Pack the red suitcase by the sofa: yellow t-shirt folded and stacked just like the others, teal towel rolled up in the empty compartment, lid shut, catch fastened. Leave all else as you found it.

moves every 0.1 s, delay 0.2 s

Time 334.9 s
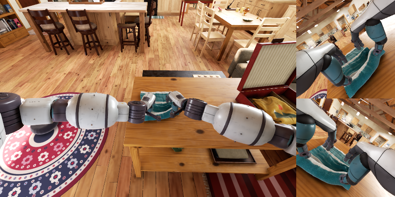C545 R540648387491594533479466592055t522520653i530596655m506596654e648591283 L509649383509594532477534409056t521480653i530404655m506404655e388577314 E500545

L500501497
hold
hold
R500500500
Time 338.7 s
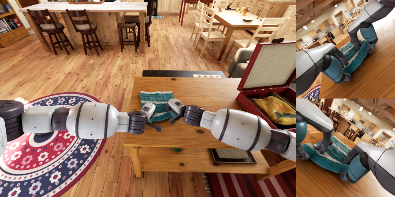C545 R540658383491596527478472594030t522530653i530578655m506582655e647594281 L510659372509596527477528407027t522468654i530420655m506421655e388583311 E500545

R499501497506500500500t500505500i500493499m500495500 L500501498506500500500t499494499i500507499m500506499
R500502497507500500500t500505500i500493500m500495500e501506492 L500502497507500500500t499494499i500507499m500507499e500506496
R500501497508500500500t500505500m500495500 L500502496508500500500t499494499i500507499m500506499
R500502496510500500500t500506500i500493500m500494500 L501501496509500500500t500495500m500505500
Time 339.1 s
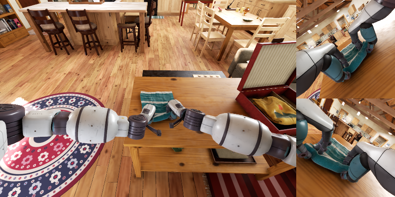C545 R540658382491594533478466591020t521533653i530571655m506577655e647596279 L510659371509594533477534409017t522463654i530426655m506426655e388585310 E500545

R500503496510500500500t500507500i500491499m500494500 L500502495510500500500t500495500i500506500m500505500
R500502497507500500500t500507500m500494500 L500502497507500500500t500499500i500506500m500506500
Rt501502499i499494498m500494499 L500502499i500507499m500506499
Rm500493499 Li500503499m501507499
